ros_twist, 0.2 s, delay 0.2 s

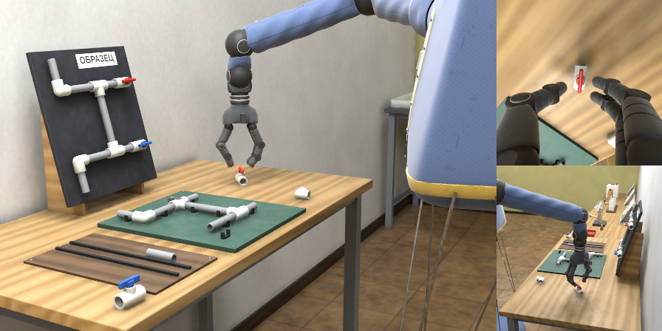R 704 -571 72, 0 1 -100, -88 -48 0, 43, tips 0 -34 177, 15 32 178, -15 32 178. Base. Camera 130 1412 514, 26 -94 -22, -96 -26 -1

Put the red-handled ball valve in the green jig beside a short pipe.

twist: {linear: {x: 0.000, y: 0.000, z: -0.002}, angular: {x: -0.01, y: 0.01, z: 0.01}}
gripper: {position: 0.043}
thumb: {thumb_x: 0.000, thumb_y: 0.000, thumb_z: 0.000}
index: {index_x: 0.000, index_y: 0.000, index_z: 0.000}
middle: {middle_x: 0.000, middle_y: 0.000, middle_z: 0.000}
cmd_vel: {linear: {x: 0.000, y: 0.000}, angular: {z: 0.00}}
